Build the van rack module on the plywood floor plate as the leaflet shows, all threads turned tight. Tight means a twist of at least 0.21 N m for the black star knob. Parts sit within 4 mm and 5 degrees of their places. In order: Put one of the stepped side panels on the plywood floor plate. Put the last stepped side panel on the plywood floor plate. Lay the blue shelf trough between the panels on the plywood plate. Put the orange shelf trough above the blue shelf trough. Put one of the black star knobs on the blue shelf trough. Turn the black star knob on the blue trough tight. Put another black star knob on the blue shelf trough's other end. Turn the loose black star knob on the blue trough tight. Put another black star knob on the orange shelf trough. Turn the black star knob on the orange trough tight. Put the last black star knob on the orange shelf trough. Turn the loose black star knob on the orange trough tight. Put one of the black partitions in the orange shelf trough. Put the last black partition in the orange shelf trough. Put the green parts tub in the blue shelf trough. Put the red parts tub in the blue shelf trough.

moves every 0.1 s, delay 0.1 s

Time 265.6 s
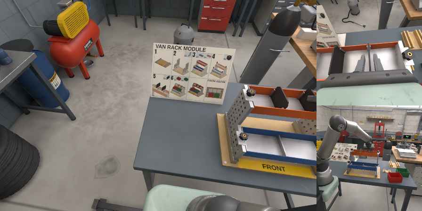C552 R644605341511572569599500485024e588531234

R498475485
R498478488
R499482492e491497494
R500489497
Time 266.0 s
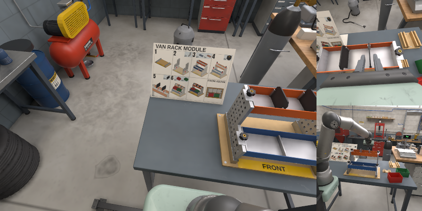C552 R643595335511572569599500485024e579528231

R500496499
hold
hold
hold
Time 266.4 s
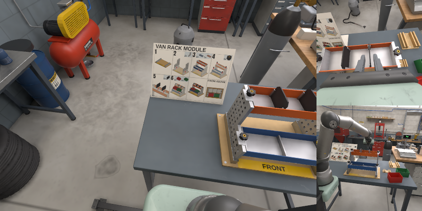C552 R643593334511572569599500485024e578527229

hold
R501500500499498499500
R502500500499496497500
R503499500499495495500
R504498500499493493500
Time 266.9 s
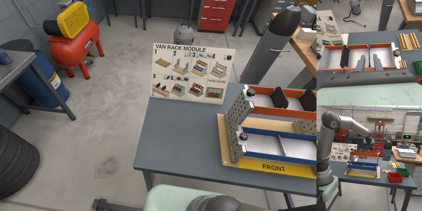C552 R644593334510572568599497489024e579528229

R504498500498490491500
R506499499497488489500
R507498499497486486500
R509498499497484484500e508505498
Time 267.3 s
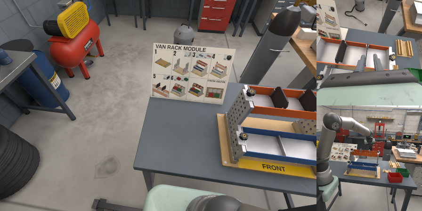C552 R646593334510573568598481505024e582529228

R510498499496482483500e509505499
R512499499495480481500e511507498
R514499498495479479500e513508497
R516500497494477478500e513508497
